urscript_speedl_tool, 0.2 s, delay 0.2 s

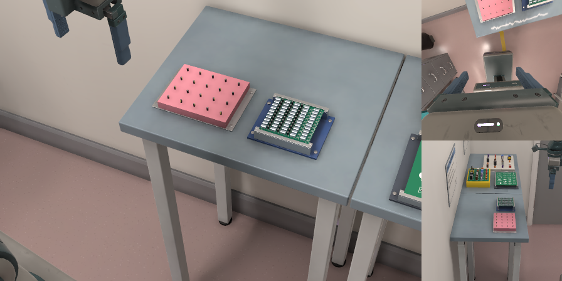R -205 563 685, 0 100 0, 83 0 -56, 110. Camera 1651, -4 76 65, 100 5 0

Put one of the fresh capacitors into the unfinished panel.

speedl(in_tool([0.031, 0.018, 0.040, 0.00, 0.00, 0.26]), a=5)
rq_move(97)
